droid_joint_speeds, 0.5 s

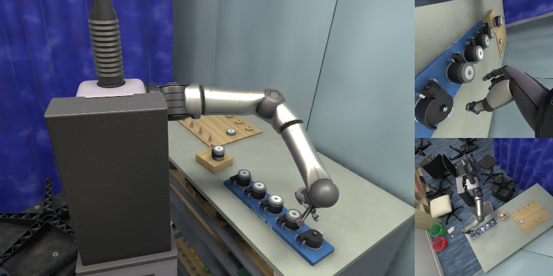R joints 60 92 -31 84 -74 101 -13, -112 -549 103, 6 -43 -90, 99 12 1, 42, tips 13 2 105, 13 76 106, 5 37 59, -8 34 53. Torso joints 802. Base. Camera -712 -49 763, 83 -23 -51, -24 -97 4

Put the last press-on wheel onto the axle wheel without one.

[0.71, -0.87, -0.82, 0.59, 0.41, 0.01, 0.42, 0.48, 0.000, 0.000, 0.000, -0.002, 0.000, 0.000, 0.000, -0.002, 0.004, 0.000, 0.000, 0.002, 0.000, 0.000, 0.000, 0.000]
